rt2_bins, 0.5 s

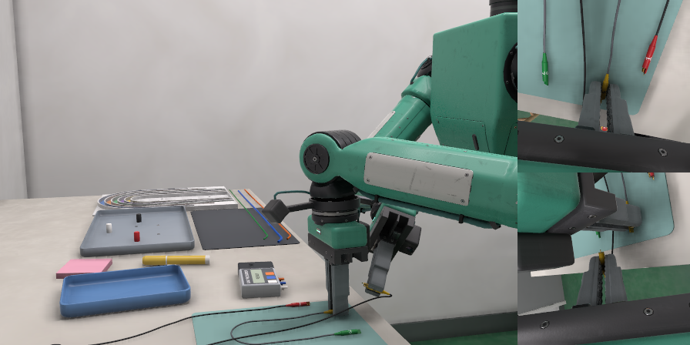R 420 379 43, 38 71 -59, 10 -67 -74, 5. L 472 374 13, -4 6 -100, 16 -98 -6, 8. Camera 616 1059 306, -5 -99 -15, -100 5 -1

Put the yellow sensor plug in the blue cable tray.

0 128 128 128 128 128 128 254 135 133 145 135 115 126 222
